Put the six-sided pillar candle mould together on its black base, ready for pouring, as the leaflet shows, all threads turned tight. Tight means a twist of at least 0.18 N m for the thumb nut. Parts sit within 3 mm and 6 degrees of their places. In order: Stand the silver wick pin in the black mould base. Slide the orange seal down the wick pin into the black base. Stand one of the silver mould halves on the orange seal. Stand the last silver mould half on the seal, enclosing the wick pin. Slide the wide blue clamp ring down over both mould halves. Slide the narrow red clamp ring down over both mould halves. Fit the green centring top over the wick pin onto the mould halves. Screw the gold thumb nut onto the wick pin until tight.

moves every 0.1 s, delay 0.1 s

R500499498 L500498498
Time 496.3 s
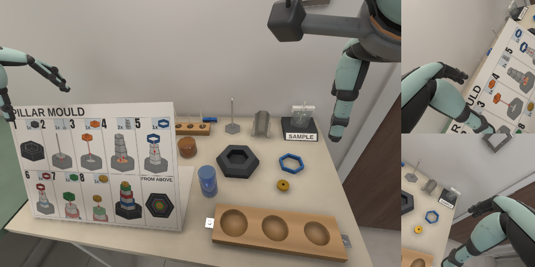C541 R537540301500600500550500586080t513490603i518589604m503590605e576484225 L419538326500600500449500414081t513510603i518411604m503410605e367540266 E530530

R500499498500500501500
R497501498500500503500
R492505497498501507500
R487509496497501512500
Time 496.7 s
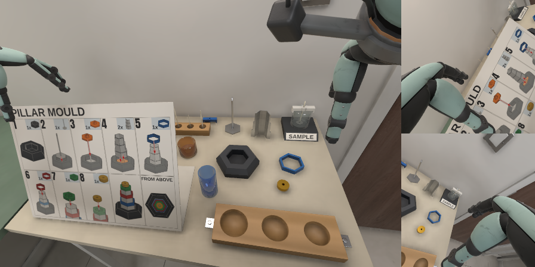C541 R535542300495600499551504586080t513490603i518589604m503590605e577485226 L419538326500600500449500414081t513510603i518411604m503410605e367540266 E530530

R481511494496502518500
R477512492494504523500
R472510490492505528500
R468507488490507532500
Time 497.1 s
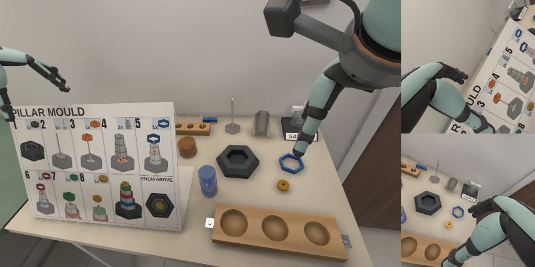C541 R523547297462592492550528582080t513490603i518589604m503590605e583492231 L419538326500600500449500414081t513510603i518411604m503410605e367540266 E530530

R466502486487510536500e521527512
R467494486483512541500
R470485486480514544500
R476475487476517547500
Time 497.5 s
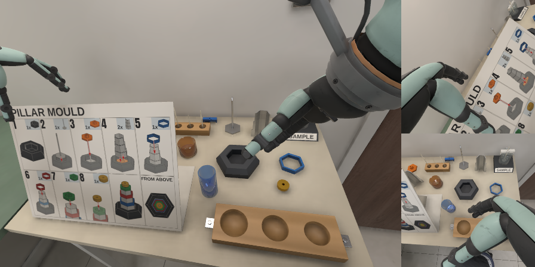C541 R507544292415551486533571562080t513490603i518589604m503590605e594505235 L419538326500600500449500414081t513510603i518411604m503410605e367540266 E530530

R486465491472519549500
R499456496468520552500e529553499
R514450502464520554500e530559494
R532448508461520556500e527559488
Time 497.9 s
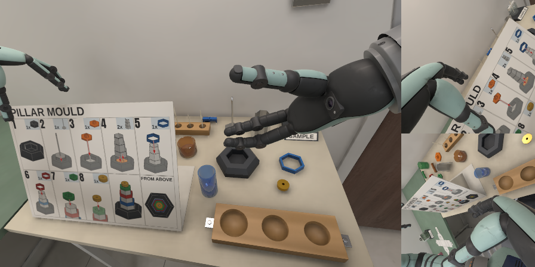C541 R505523291404475510477596518080t513490603i518589604m503590605e606526234 L419538326500600500449500414081t513510603i518411604m503410605e367540266 E530530

R551449513458519557500e525558480
R570457516457517559500
R585469517456515561500
R597485515456513562500
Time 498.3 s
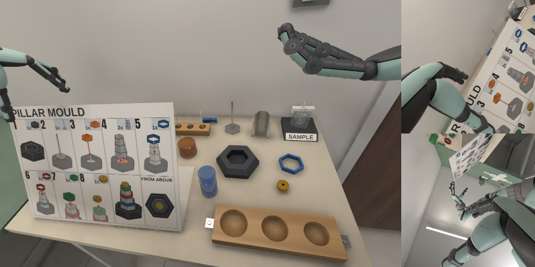C541 R535504300459435564410541485080t513490603i518589604m503590605e616549222 L419538326500600500449500414081t513510603i518411604m503410605e367541266 E530530

R605500509457511562500
R607516501459509563500
R602529492462509564500
R594540482465509563500
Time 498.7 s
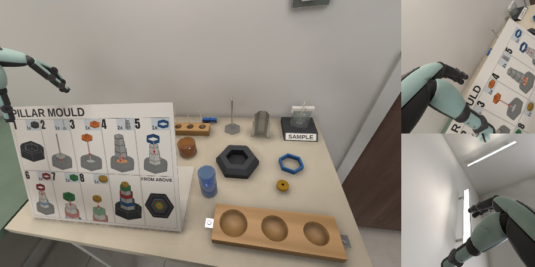C541 R582512302517479596417445503080t513490603i518589604m503590605e619568200 L419538326500600500449500414081t513510603i518411604m503410605e367541266 E530530

R583547472469508561500
R571550465472509559500
R558550459474511557500
R547550453475514553500
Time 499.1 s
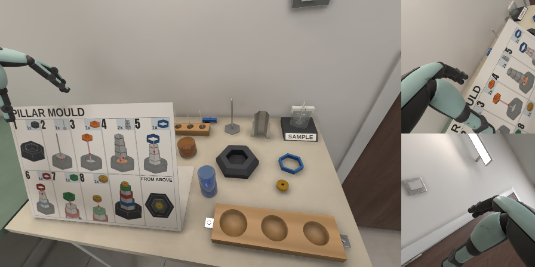C541 R614535287519541589491410543080t513490603i518589604m503590605e615575176 L419538326500600500449500414081t513510603i518411604m503410605e367541267 E530530

R538549448474517547500e488494451
R529545445473520539500e488491458
R521539446474521529500e489489466
R515533447474519521500e490487472 L500499500
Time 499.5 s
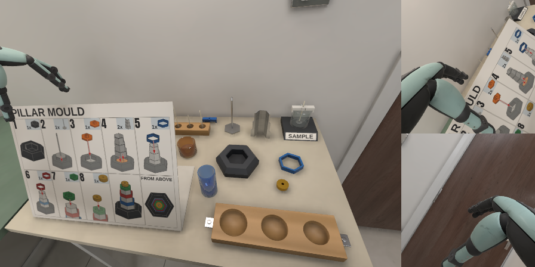C541 R627557264504577563553445564080t513490603i518589604m503590605e609572157 L419537326500600500449500414081t513510603i518411604m503410605e367540267 E530530

R510526448475517515500e492485478
R507519450476515510500e493485480
R505515453478513506500e494486485
R503510456480511504500e494486486
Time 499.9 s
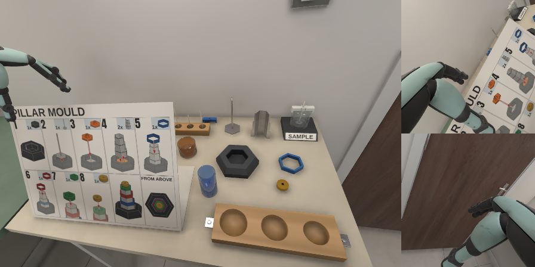C541 R630567241500594533575478562080t513490603i518589604m503590605e606568148 L419538326500600500449500414081t513510603i518411604m503410605e367541267 E530530

R501506460482510503500e495488487
R500503465484508502500e496487490
R500501470486506501500e497488493
R500499475488505500500e498490495
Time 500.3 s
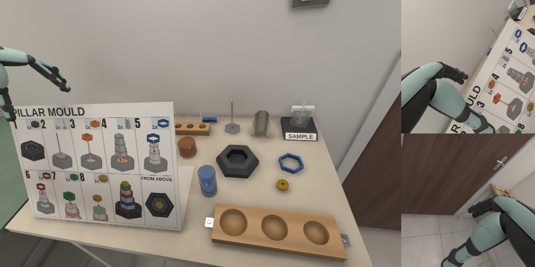C541 R630570225499599511583495556080t513490603i518589604m503590605e603564143 L419538326500600500449500414081t513510603i518411604m503410605e367540267 E530530

R500499480491504499500e497492494
R500498485494503499500e498494497
R499498491496502500500e500497499
R499499496e501499501
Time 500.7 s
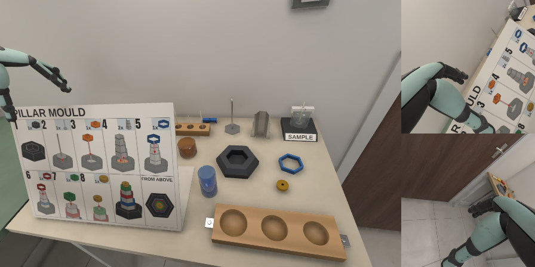C541 R630570218500600501585500552080t513490603i518589604m503590605e602562141 L419538326500600500449500414081t513510603i518411604m503410605e367541267 E530530

Re500499499
hold
hold
hold
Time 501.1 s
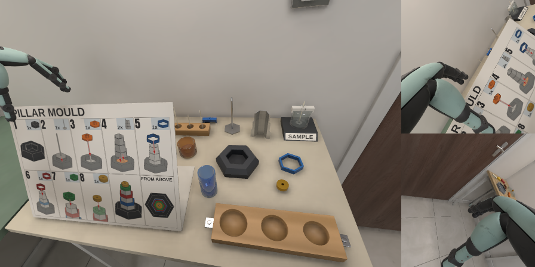C541 R630570218500600500586500552080t513490603i518589604m503590605e602562141 L419538326500600500449500414081t513510603i518411604m503410605e367541267 E530530

hold
R500498499
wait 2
R499498499
B500500502
B500499508
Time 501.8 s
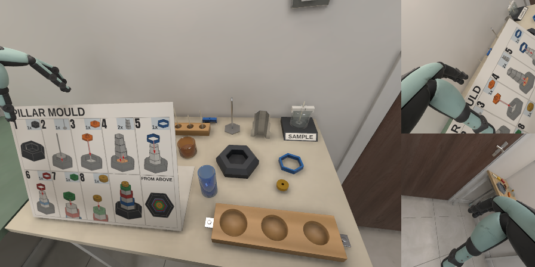C541 R630569218500600500586500552080t513490603i518589604m503590605e602561141 L419538326500600500449500414081t513510603i518411604m503410605e367540267 E530530

B500498516
B501497524
B501497531
B501496538
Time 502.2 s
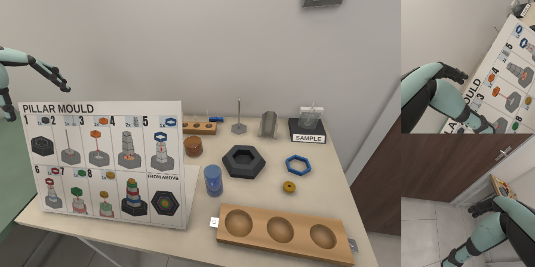C541 R630569218500600500586500552080t513490603i518589604m503590605e603561143 L419538326500600500449500414081t513510603i518411604m503410605e366540266 E530530

B501495544
B501495551
B501494557
B501493562
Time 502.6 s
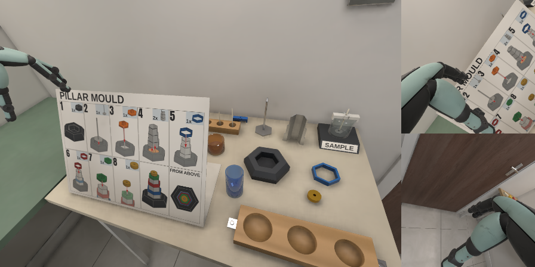C541 R630569218500600500586500552080t513490603i518589604m503590605e604561144 L419538326500600500449500414081t513510603i518411604m503410605e366540264 E530530

B501493566
B502493570
B502492574
B502492578
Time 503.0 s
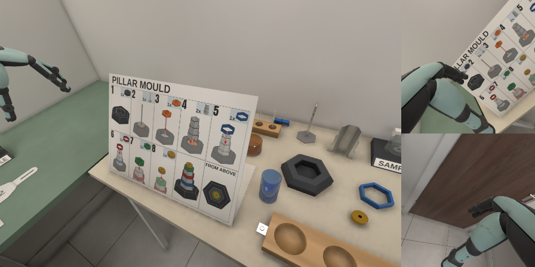C541 R630569218500600500586500552080t513490603i518589604m503590605e604561145 L419538326500600500449500414081t513510603i518411604m503410605e365541264 E530530

B502492580
B502492581
B502491581
B502491581
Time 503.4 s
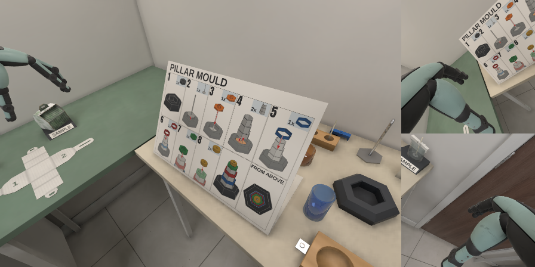C541 R630569218500600500586500552080t513490603i518589604m503590605e605561145 L419538326500600500449500414081t513510603i518411604m503410605e365541263 E530530

B502491581
B502492580
B502492578
B502492575
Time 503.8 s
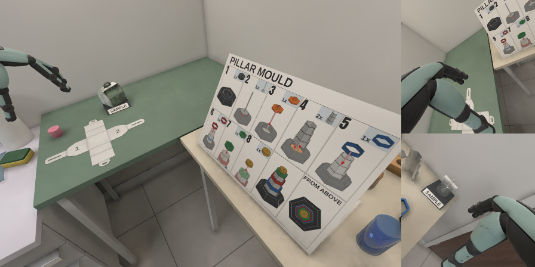C541 R630569218500600500586500552080t513490603i518589604m503590605e604561145 L419538326500600500449500414081t513510603i518411604m503410605e365541264 E530530

B501493571
B501493567
B501493562
B502494557
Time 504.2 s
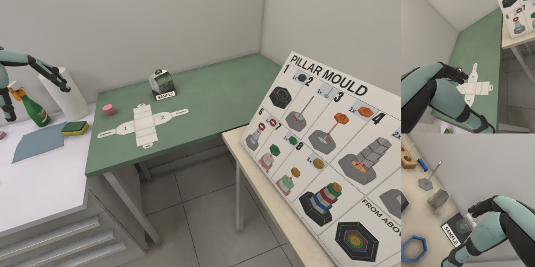C541 R630569218500600500586500552080t513490603i518589604m503590605e602561141 L419538326500600500449500414081t513510603i518411604m503410605e367541267 E530530

B502495552
B501495546
B500496539
B500497532
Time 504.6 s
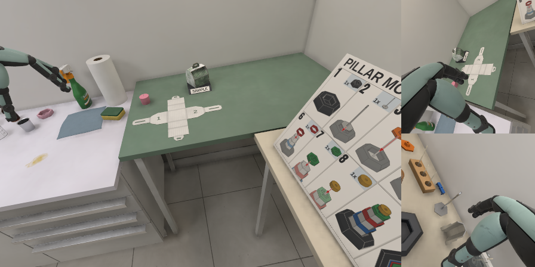C541 R630569218500600500586500552080t513490603i518589604m503590605e602561141 L419538326500600500449500414081t513510603i518411604m503410605e367540267 E530530

B501497525
B501498517
B500499510
hold
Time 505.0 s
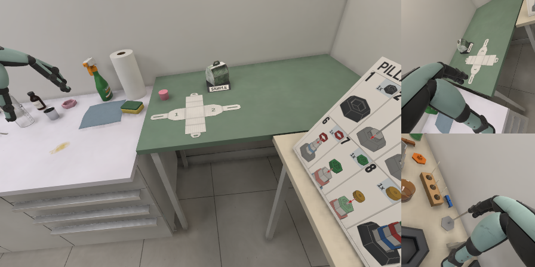C541 R630569218500600500586500552080t513490603i518589604m503590605e602561141 L419538326500600500449500414081t513510603i518411604m503410605e367540267 E530530

R499498498
hold
hold
hold
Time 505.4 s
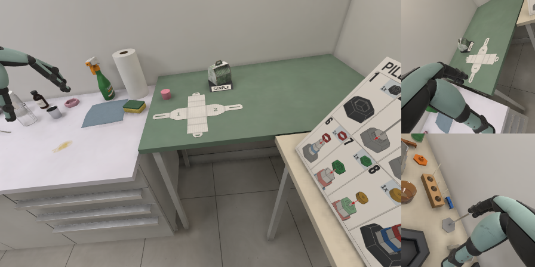C541 R630569218500600500586500552080t513490603i518589604m503590605e602561141 L419538326500600500449500414081t513510603i518411604m503410605e367540267 E530530

E496500
E481501
E456502
E427503
E398504
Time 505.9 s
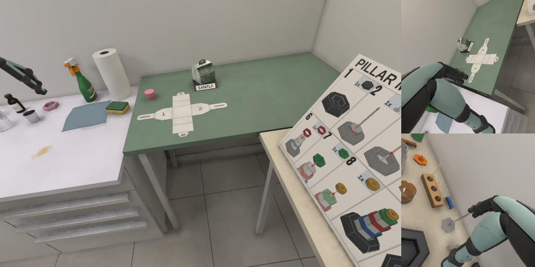C543 R629569246500600500573500568080t513490603i518589604m503590605e617561165 L400537309500600500468500405081t513510603i518411604m503410605e361540240 E518530

E373504
E353505
E341506
E337506
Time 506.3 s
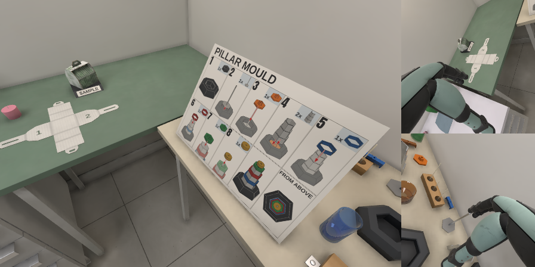C544 R592569320500600500519500598080t513490603i518589604m503590605e630561247 L370537237500600500530500404081t513510603i518411604m503410605e379540159 E481532

E341506
E352505
E370505
E394504
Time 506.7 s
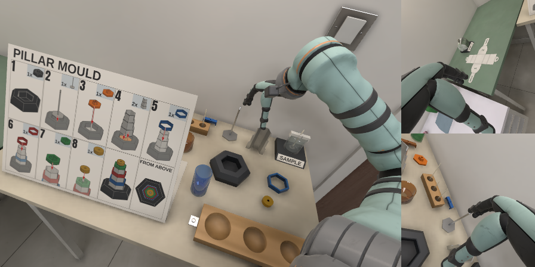C540 R527571357500600500463500593080t513490603i518589604m503590605e598563317 L384539168500600500576500436081t513510603i518411604m503410605e434542106 E448533

E423503
E455502
hold
hold
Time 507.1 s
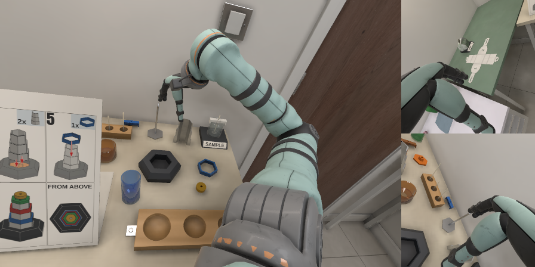C537 R491572361500600500440500580080t513490603i518589604m503590605e571564341 L404540140500600500591500458081t513510603i518411604m503410605e468543094 E433533

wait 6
Ri501500500m501500500
Ri502500500
Rm502500500
hold
hold
hold
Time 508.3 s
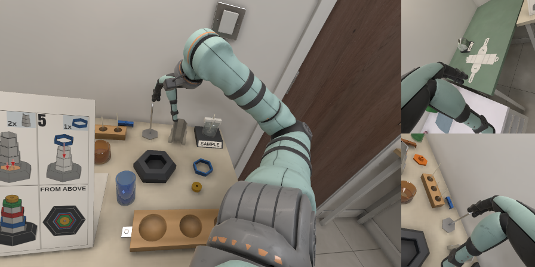C537 R490572361500600500439500580080t513490603i520589604m505590605e570564341 L405540140500600500591500459081t513510603i518411604m503410605e469543094 E433533

hold
R498499507497500504500t500502501i500495501m500497500
R495499515494499508500t500508501i500489501m500492500
R492500524490499512500t500512501i500486501m500488500
R490500532487499516500t500512501i500488500m500488500
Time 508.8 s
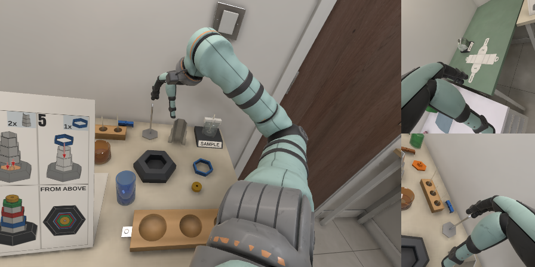C537 R488572367489599491439501579073t513495604i520579606m505583605e568569342 L405540140500600500591500459081t513510603i518411604m503410605e469543094 E433533

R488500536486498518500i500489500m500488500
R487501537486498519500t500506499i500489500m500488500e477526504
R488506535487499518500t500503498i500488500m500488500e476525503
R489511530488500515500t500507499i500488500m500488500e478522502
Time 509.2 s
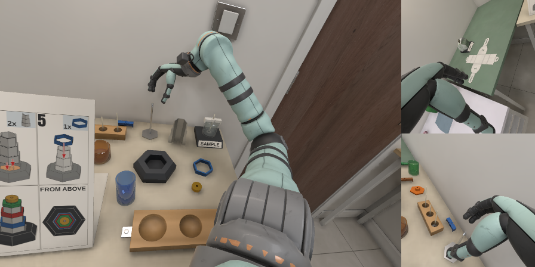C537 R481573382464588469436501577049t513505605i520565606m505568605e559580343 L405540140500600500591500459081t513510603i518411604m503410605e469543094 E433533

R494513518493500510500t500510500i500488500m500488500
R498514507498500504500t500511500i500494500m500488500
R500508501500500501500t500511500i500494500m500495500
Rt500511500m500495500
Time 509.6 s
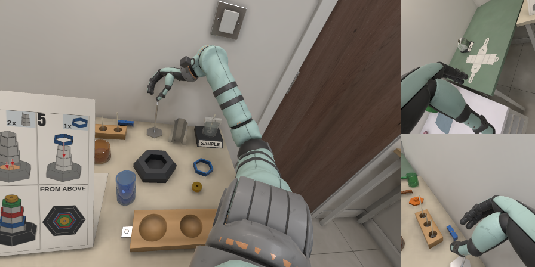C537 R479579387456582463436500577026t513516605i520555606m505555605e556585342 L405540140500600500591500459081t513510603i518411604m503410605e470543094 E433533

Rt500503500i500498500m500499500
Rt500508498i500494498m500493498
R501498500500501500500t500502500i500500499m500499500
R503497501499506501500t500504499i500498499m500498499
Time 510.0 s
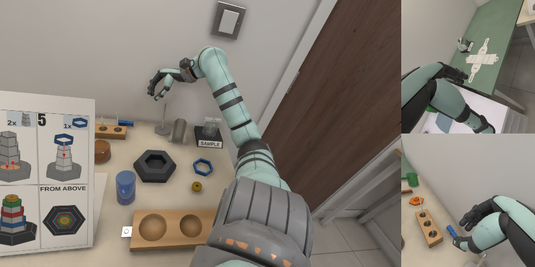C537 R479578387455582464437500578014t513524604i520551604m505551605e556585342 L405540140500600500591500459081t513510603i518411604m503410605e470543094 E433533

R506496501499512502500t501513497i499495499m500495498
R509494502499519502500t500502501i500502501m500501501
R510493504499525502500t500506499i500499500m500498500e511505492
R511493504499527503500t499495501i501504501m500504501e510505492
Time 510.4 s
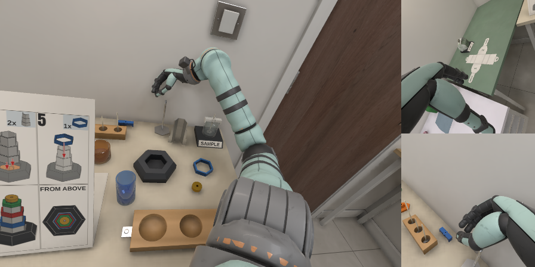C537 R482577389445580476460500592008t513529604i519550605m505550605e560587339 L405540140500600500591500459081t513510603i518411604m503410605e469543094 E433533

R511494504499528503500t500497501e510503493
R510493504499528504500
R510494504500528504500t500498501
R510498504500528503500i500501500
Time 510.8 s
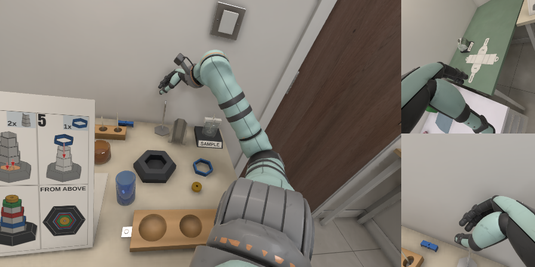C537 R486575392436577501502500600013t513526605i520552605m505553605e564587337 L405540140500600500591500459081t513510603i518411604m503410605e469543094 E433533

R509502503500526503500
R507508502500519502500
R504511501501512501500e498509496
R502508501
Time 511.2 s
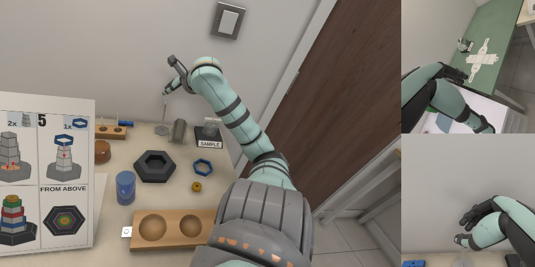C537 R489578394437575521531500595014t513526605i520553605m505553605e565589336 L405540140500600500591500459081t513510603i518411604m503410605e469543094 E433533

R501502500500501501500
hold
hold
R501508499
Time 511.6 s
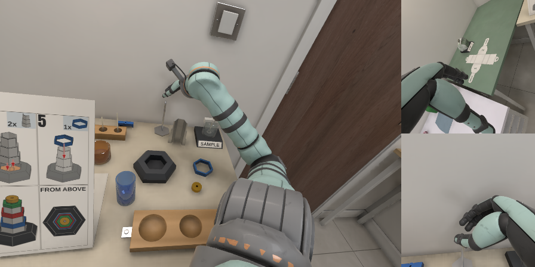C537 R489579394436574522532500595014t513526605i520553605m505553605e565590335 L405541140500600500591500459081t513510603i518411604m503410605e469543094 E433533

R501517499
R501519500
R501519500t500504499i500498500m500498500
R501517499t500506499i500496500m500496500
